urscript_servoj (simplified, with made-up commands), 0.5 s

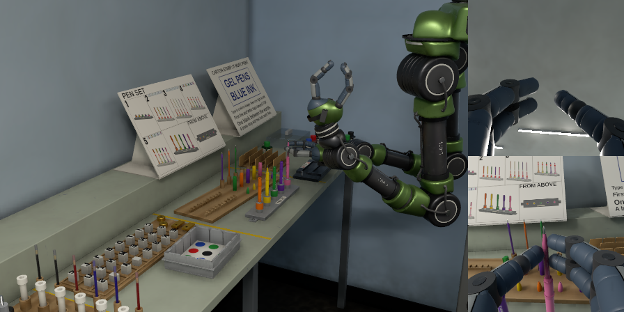R joints -37 -14 122 6 -19 83, 529 19 1008, 100 -1 0, -1 -100 3, 3, tips 0 -11 145, 12 10 147, -12 9 147. L joints 39 -17 142 -18 29 42, 277 387 1348, -22 2 98, 95 23 21, 16, tips 0 17 145, 12 -16 146, -12 -16 147. Torso joints 575. Base. Camera -95 1711 1545, 42 -85 -30, -90 -44 0
right: servoj([-0.6534, -0.2500, 2.1247, 0.1018, -0.3230, 1.4527])
right: rq_move(249)
right: set_thumb([0.000, -0.011, 0.145])
right: set_index([0.012, 0.010, 0.147])
right: set_middle([-0.012, 0.009, 0.147])
left: servoj([0.6843, -0.2896, 2.4823, -0.3224, 0.5047, 0.7279])
left: rq_move(223)
left: set_thumb([0.000, 0.017, 0.145])
left: set_index([0.012, -0.016, 0.146])
left: set_middle([-0.012, -0.016, 0.147])
set_torso([0.575])
set_base([0.000, 0.000, 0.0000])

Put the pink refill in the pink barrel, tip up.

right: servoj([-0.6545, -0.2567, 2.0957, 0.1125, -0.2886, 1.4419])
right: rq_move(255)
right: set_thumb([0.000, -0.008, 0.144])
right: set_index([0.012, 0.007, 0.147])
right: set_middle([-0.012, 0.007, 0.147])
